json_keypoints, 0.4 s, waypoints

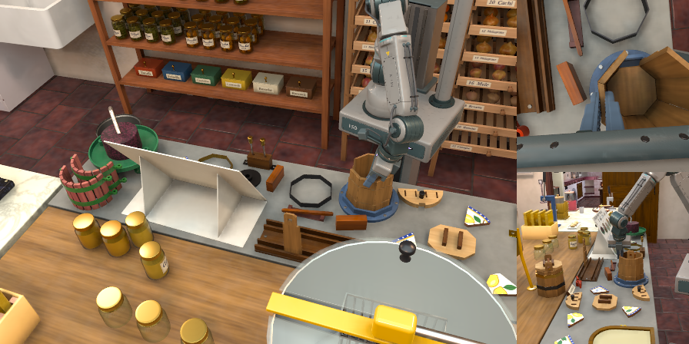R 469 153 139, 12 -34 -93, -95 -30 -1, 6. Base. Camera 1406 584 1127, -54 -50 -68, -62 78 -8
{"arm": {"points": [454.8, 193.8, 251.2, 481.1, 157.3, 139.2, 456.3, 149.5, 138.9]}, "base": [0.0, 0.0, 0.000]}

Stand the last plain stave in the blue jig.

{"arm": {"points": [454.6, 192.9, 251.2, 494.5, 160.8, 139.3, 442.2, 144.4, 138.8]}, "base": [-0.1, 0.0, 0.000]}
